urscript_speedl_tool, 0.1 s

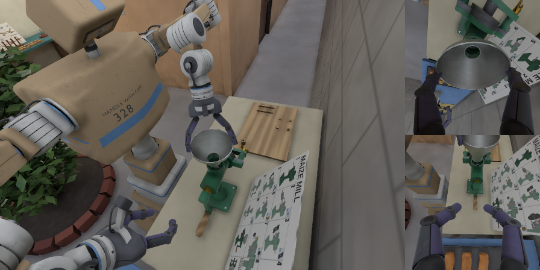R -161 426 159, 29 74 61, 90 1 -44, 43, tips 0 -30 146, 0 30 147. L -38 439 378, 3 93 -37, 100 0 9, 125, tips 0 73 146, 0 -69 147. Base. Camera 754, -10 72 69, 99 14 0

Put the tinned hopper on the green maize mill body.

speedl(in_tool([0.000, 0.000, 0.000, 0.00, 0.00, 0.00]), a=5) # right
rq_move(168) # right
set_thumb([0.000, 0.000, 0.000]) # right
set_index([0.000, 0.000, 0.000]) # right
speedl(in_tool([0.012, 0.008, 0.029, -0.01, -0.04, 0.00]), a=5) # left
rq_move(32) # left
set_thumb([0.000, 0.000, 0.000]) # left
set_index([0.000, 0.000, 0.000]) # left
set_base([0.000, 0.000, 0.00])
